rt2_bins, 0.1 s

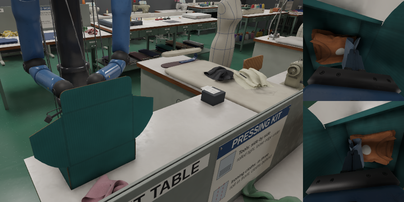R 410 -180 137, 42 6 -91, -91 3 -42, 6. L 410 -73 137, 42 -8 -90, 91 4 42, 3. Base. Camera 1173 -422 724, -70 54 -46, 60 80 3

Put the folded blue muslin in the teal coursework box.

0 122 128 124 128 129 130 236 122 128 125 126 131 127 251 128 128 128
